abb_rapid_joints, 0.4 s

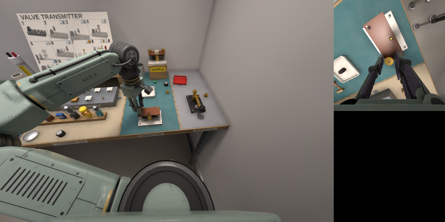R joints -83 109 76 120 -113 -92 -105, 599 130 80, 0 0 -100, -91 41 0, 30. Torso joints 606. Base. Camera 233 -1 481, 64 -1 -76, -1 -100 0
MoveAbsJ [-83.2,109.1,76.2,119.6,-113.3,-92.1,-104.7], vmax, fine, tool0;
g_MoveTo 30.0;
Set_torso [605.5];
Set_base [0.0,0.0,0.0];

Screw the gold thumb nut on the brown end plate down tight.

MoveAbsJ [-82.9,107.8,75.5,119.7,-112.5,-93.4,-127.6], vmax, fine, tool0;
g_MoveTo 0.1;
Set_base [-0.1,0.1,0.0];
